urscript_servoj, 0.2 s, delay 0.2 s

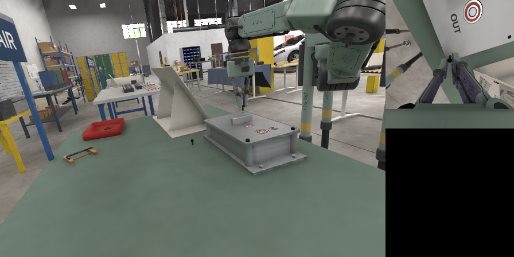R joints -28 113 66 131 58 92 -157, 445 -226 971, 0 0 -100, 75 -66 0, 9. Torso joints 615. Base. Camera 1070 247 1139, -60 -74 -30, -75 65 -12
servoj([-0.4827, 1.9658, 1.1504, 2.2791, 1.0038, 1.6092, -2.7426])
rq_move(237)
set_torso([0.615])
set_base([0.000, 0.000, 0.0000])

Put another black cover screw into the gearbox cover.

servoj([-0.4870, 1.9541, 1.1684, 2.2936, 1.0230, 1.5898, -2.7431])
rq_move(255)
